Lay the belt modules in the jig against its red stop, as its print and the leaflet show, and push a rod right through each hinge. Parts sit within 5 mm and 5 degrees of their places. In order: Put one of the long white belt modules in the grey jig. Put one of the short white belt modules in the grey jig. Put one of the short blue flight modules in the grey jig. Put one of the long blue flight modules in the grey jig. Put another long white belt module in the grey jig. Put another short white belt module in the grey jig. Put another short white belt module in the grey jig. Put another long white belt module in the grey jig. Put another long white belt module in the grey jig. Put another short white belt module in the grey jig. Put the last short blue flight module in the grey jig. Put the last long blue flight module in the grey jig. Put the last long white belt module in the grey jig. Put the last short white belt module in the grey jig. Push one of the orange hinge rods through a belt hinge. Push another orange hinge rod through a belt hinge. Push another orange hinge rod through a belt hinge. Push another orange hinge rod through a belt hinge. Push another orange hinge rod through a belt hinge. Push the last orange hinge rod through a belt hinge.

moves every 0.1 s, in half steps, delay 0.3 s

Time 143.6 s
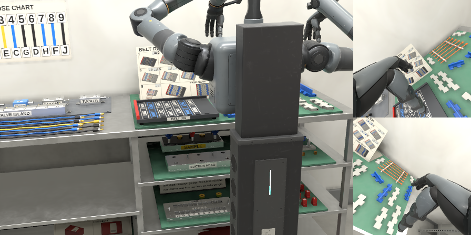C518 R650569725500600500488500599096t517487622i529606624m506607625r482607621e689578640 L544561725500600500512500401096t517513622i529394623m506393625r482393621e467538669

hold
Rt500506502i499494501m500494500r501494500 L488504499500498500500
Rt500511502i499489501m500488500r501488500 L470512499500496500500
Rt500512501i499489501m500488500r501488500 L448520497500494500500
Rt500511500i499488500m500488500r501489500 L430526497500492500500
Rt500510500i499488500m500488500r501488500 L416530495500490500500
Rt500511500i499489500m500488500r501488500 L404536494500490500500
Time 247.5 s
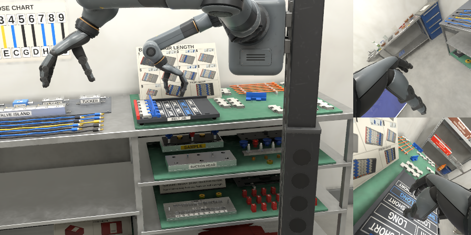C518 R498623731500600500599500516049t517514624i527580625m506580624r484580621e549538735 L426562533500600501598500521096t517513622i529394623m506393625r482393621e525508490

R605506519
R605504519
R606504521
R606504521
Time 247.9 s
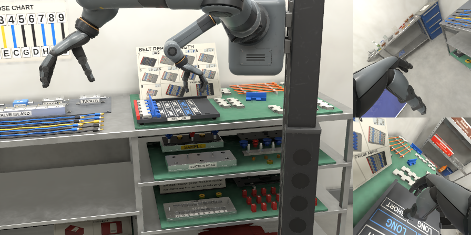C518 R518624734500600500599500516049t517514624i527580625m506580624r484580621e566527737 L426562533500600501598500521096t517513622i529394623m506393625r482393621e526508490

R607506519
R605506519
R601506518
R589512517
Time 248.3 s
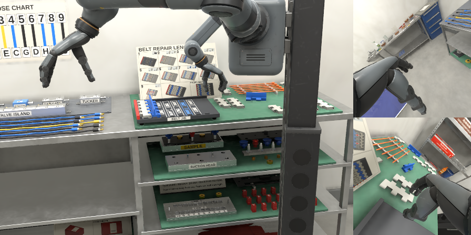C518 R544625739500600500599500516049t517514624i527580625m506580624r484580621e577514735 L426562533500600501598500521096t517513622i529394623m506393625r482393621e526508490

R571520513
R543528508
R520532504
R504522502
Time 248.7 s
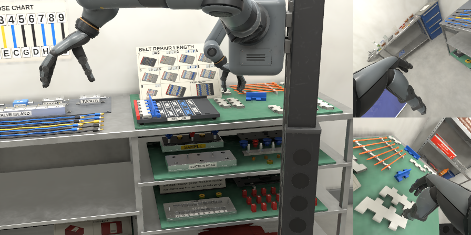C518 R566627743500600500599500516049t517514624i527580625m506580624r484580621e582504730 L426562533500600501598500521096t517513622i529394623m506393625r482393621e526508490

R500508500
hold
hold
hold
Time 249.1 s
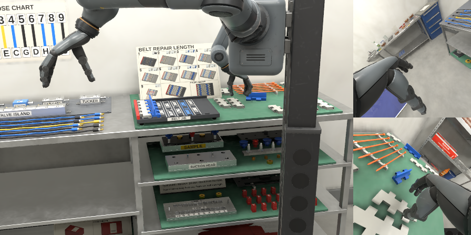C518 R572633744500600499599500516049t517514624i527580625m506580624r484580621e582506731 L426562533500600501598500521096t517513622i529394623m506393625r482393621e526508490

hold
hold
hold
R498500500
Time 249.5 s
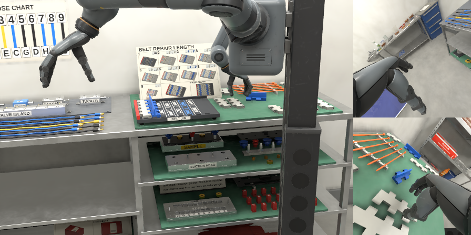C518 R572633744500600500599500516049t517514624i527580625m506580624r484580621e581506731 L426562533500600501598500521096t517513622i529394623m506393625r482393621e526508490

hold
R500500500
hold
R500508500
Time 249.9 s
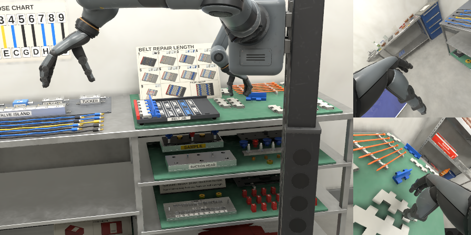C518 R571633744500600500599500516049t517514624i527580625m506580624r484580621e581506731 L426562533500600501598500521096t517513622i529394623m506393625r482393621e526508490

R498522498
R496536496502500500500
R498544498
R498542500t500506500i499494500m500495500r500495500
R500532500t500512500i499489500m500489500r501489500
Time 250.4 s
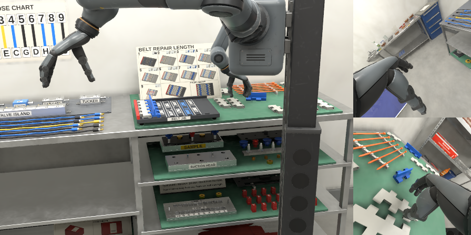C518 R571635744500600500599500515049t517514624i527580625m506580624r484580621e581509732 L426562533500600501598500521096t517513622i529394623m506393625r482393621e526508490

R500520500t500508500i499492500m500492500r501491500
Rt500505499i500498499m500499500
Rt501513497i499493498m500499499r500496500
Rt502520495i499489497m500496498
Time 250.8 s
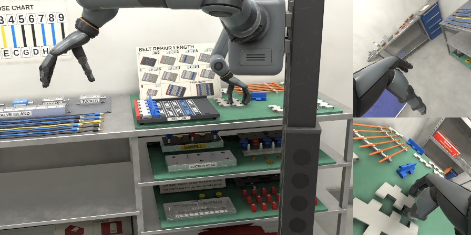C518 R571644743500600500599500516040t517519624i526574625m506575625r485575621e579517735 L426562533500600501598500521096t517513622i529394623m506393625r482393621e526508490

Rt502520496m500495499r500498500
Rm500494499
Ri499489498r500499500
R500496500t502518496m500494499r500498500
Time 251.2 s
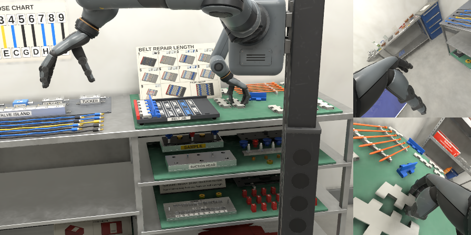C518 R571644743500600501599500516033t516522623i526572624m506573624r485568621e579517735 L426563533500600501598500521096t517513622i529394623m506393625r482393621e526508490

R500478500
R498452500
R496432496
R478432484
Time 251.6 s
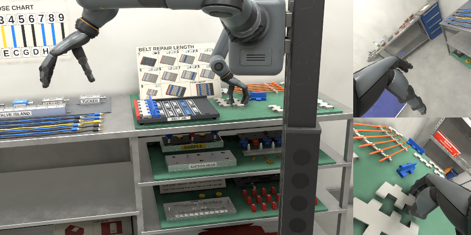C518 R571644743500600501599500516032t516523623i526572624m506572624r486568621e579517735 L426562533500600501598500521096t517513622i529394623m506393625r482393621e526508490

R447448468
R422470456
R409490448
R407502448 L500500502
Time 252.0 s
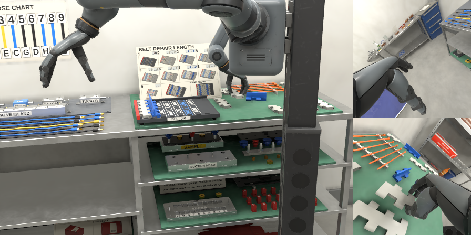C518 R569632742500600501599500516032t516523623i526572625m506572624r486567621e581506731 L426562533500600501598500521096t517513622i529394623m506393625r482393621e525508490

R409504446500502500500
R409502444 L500500500
R409502444e450564515
R409502446500502500500
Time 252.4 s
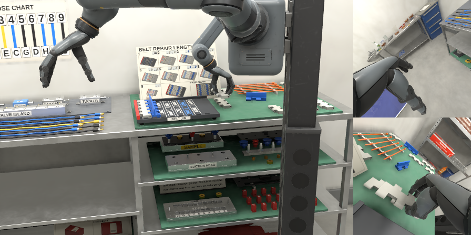C518 R550628732500600501599500516032t516523623i526572625m506572624r486567621e578513734 L426562533500600501598500521096t517513622i529394623m506393625r482393621e526508490

R407502448
R409502446
R407502446
R409502446502502502500
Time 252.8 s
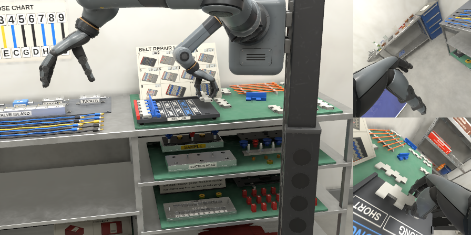C518 R528628718501600501599499514032t516523623i526572625m506572624r486567621e567527737 L426562533500600501598500521096t517513622i529394623m506393625r482393621e525508490

R409502446
R416506453
R427516464
R444524478
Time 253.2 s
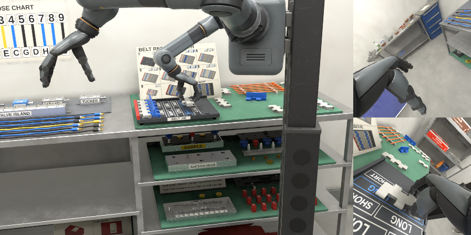C518 R508629707500600502599500513032t516523623i526572625m506572624r486567621e552541735 L426562533500600501598500521096t517513622i529394623m506393625r482393621e525508490

R461526488
R477520494
hold
hold
